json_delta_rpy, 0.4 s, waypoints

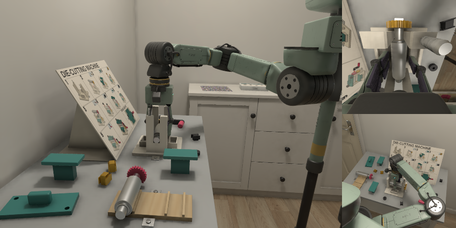R 646 24 844, 0 -1 -100, -99 -15 0, 51. Base. Camera 444 753 1118, 21 -94 -28, -97 -22 2

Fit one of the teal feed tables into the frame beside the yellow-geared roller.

{"arm": {"position": {"x": 0.5, "y": 0.6, "z": 80.9}, "rotation": {"roll": 0.2, "pitch": 0.2, "yaw": 0.0}}}
